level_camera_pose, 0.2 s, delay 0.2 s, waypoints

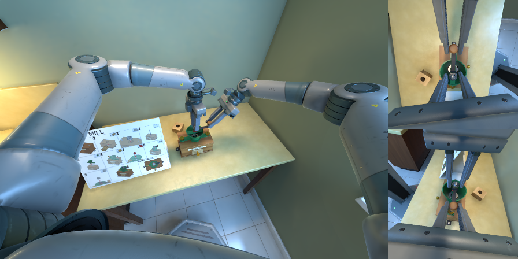R 85 524 501, -62 77 -17, -26 0 97, 27. L 4 516 478, 0 100 0, 42 0 -91, 33. Base. Camera 709, 0 75 66, 100 0 0
R521631375438577483474500597027 L501629370500600500542500409033 B500500500

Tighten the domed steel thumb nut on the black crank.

L501629370500600500598500482031
